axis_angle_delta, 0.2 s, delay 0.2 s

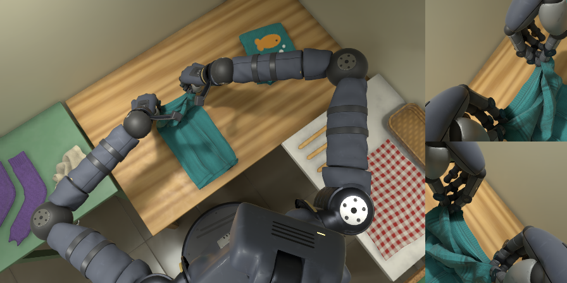R 583 -75 929, -8 3 -100, 83 55 -5, 0, tips 15 52 119, 18 62 126, 3 57 124, -13 54 122, -28 56 109. L 562 64 927, -6 -5 -100, -95 31 5, 0, tips 18 -49 120, 28 -58 126, 5 -55 125, -12 -51 122, -28 -53 109. Base. Camera 145 68 1990, 23 -12 -96, -43 -90 0

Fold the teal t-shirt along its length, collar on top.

right position: -5.9 -0.8 3.0; rotation: -0.17 0.97 0.18 0.3; thumb: 0.4 2.0 -1.1; index: 0.2 -2.1 -0.8; middle: 0.1 -0.8 -0.4; ring: 0.0 0.0 0.0; little: 0.0 0.0 0.0
left position: -5.9 -0.8 3.2; rotation: 0.29 0.95 -0.10 0.3; thumb: 0.2 -2.3 -1.3; index: -0.8 2.0 -0.9; middle: 0.0 0.8 -0.5; ring: 0.0 0.0 0.0; little: 0.0 0.0 0.0
base: 0.0 0.0 0.0
